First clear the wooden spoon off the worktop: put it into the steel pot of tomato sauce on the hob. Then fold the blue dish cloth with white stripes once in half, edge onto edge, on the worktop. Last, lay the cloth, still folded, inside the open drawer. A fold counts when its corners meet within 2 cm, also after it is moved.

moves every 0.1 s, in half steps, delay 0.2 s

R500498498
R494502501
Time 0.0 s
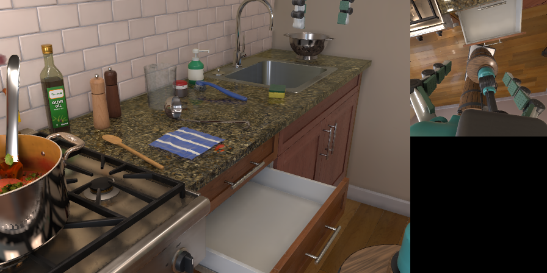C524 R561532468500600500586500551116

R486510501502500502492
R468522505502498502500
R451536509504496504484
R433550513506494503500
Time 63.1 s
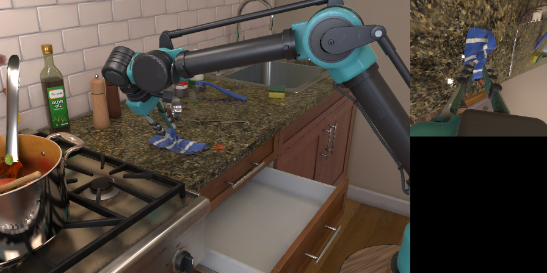C524 R473610520535583543551445565021

R509480525472500523500
R509480529472500523500
R509478531470500523500
R509478531472500523500
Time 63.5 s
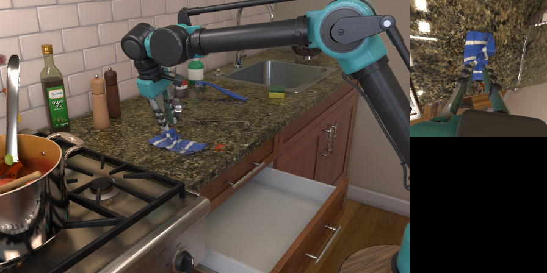C524 R473606523522594527558466574021

R509482527476500519500
R508486521482500516500
R505490512
hold
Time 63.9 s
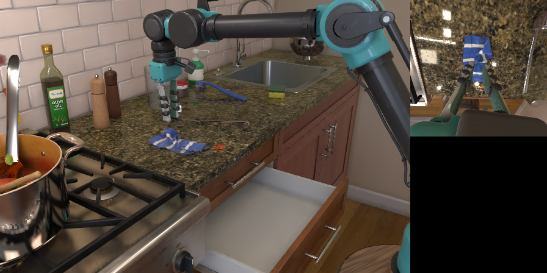C524 R475603530506600506562492578021

R502496498500500500500
hold
R504498502
R507502507496504502500
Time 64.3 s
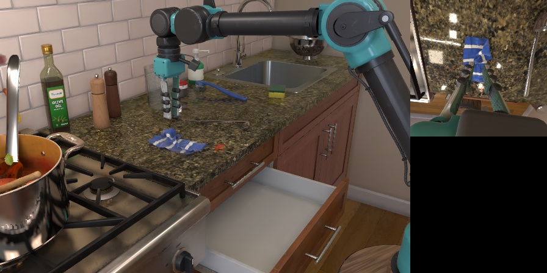C524 R475601532500600500562500578021

R512506519493508507494
R522512534489516511500
R531516543486522516491
R533522549482522518500
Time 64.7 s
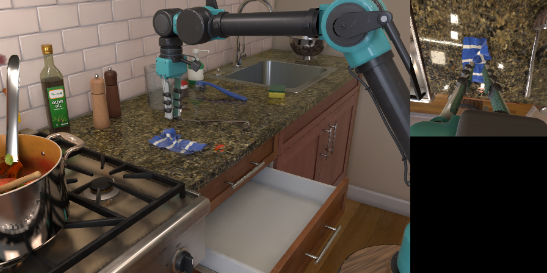C524 R477602534498600498564503577021

R533528547482522520495
R533532545482520520500
R530532539482516522500
R523526530486512518500
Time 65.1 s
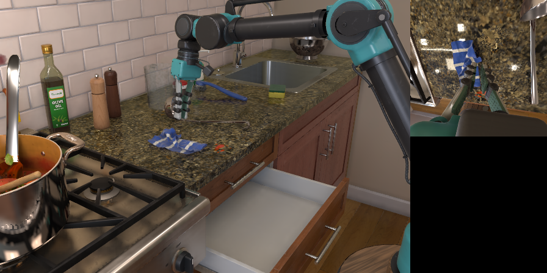C524 R483608544484598487574521564011

R516518518491508511500
hold
R504500500498502502500
hold
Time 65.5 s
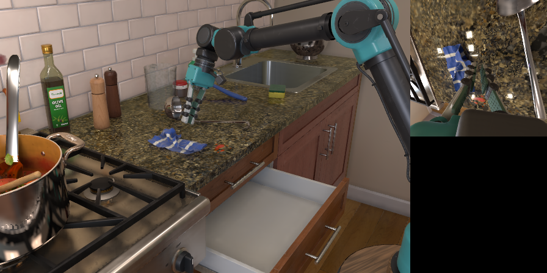C524 R488614551470593479576536554011

hold
hold
hold
hold
R498498496
